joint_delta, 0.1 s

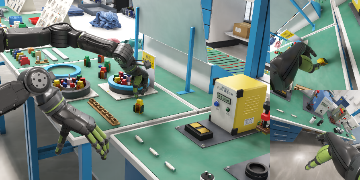R joints 97 97 -81 128 -105 75 -138, 382 -403 191, 0 1 -100, 99 -16 0, 96, tips 15 -12 123, 21 106 124, 4 106 125, -13 107 122, -28 104 102. L joints 89 21 -95 63 54 -84 90, 659 191 89, -1 1 -100, -72 -70 0, 15, tips 15 -26 124, 16 -68 126, 6 -44 74, -10 -40 66, -22 -39 60. Torso joints 378. Base. Camera 335 -1310 733, 18 91 -38, 98 -19 3

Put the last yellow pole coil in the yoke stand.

R500500500501500501501500 L496492500489495500510499t500501500i500500500m500500500r500500500l500500500 B500500500
